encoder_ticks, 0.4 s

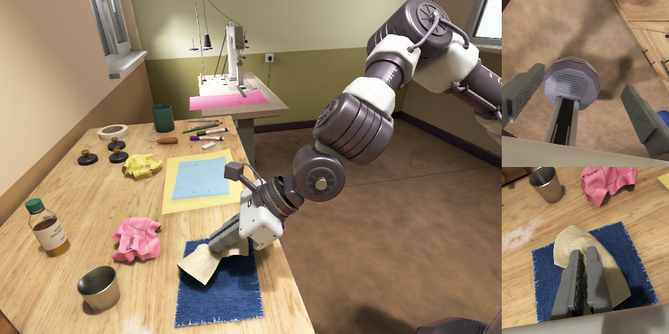R joints -37 135 12 93 -44 -16 -10, 611 -588 919, 55 -54 -64, -70 -72 0, 7. L joints 145 -7 -141 86 -33 58 -172, 514 -9 972, 0 0 -100, 0 -100 0, 104. Torso joints 539. Camera 793 -291 1273, -60 -62 -50, -71 71 -3
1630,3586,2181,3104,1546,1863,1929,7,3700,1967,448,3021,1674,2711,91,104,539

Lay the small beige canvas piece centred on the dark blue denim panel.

1534,3594,2255,3095,1529,1814,1965,5,3701,1968,448,3021,1674,2712,91,104,538
